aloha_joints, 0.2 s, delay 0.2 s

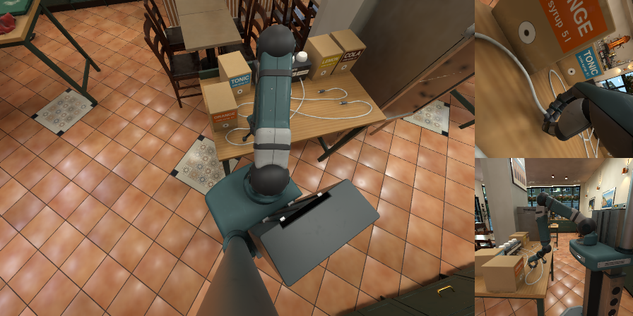R joints 32 52 135 -53 -27, 419 -222 829, 2 -34 -94, 98 -17 9, 12, tips 15 32 124, 23 58 125, 6 59 125. Torso joints 716. Base. Camera -9 143 1644, 34 -19 -92, -50 -87 0
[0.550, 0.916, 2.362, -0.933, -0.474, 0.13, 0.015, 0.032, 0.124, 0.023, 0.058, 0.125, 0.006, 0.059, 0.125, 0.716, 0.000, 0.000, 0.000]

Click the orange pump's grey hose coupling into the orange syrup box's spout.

[0.479, 0.769, 2.413, -0.738, -0.659, 0.00, 0.017, 0.048, 0.118, 0.022, 0.049, 0.122, 0.006, 0.051, 0.122, 0.716, 0.000, 0.000, 0.000]
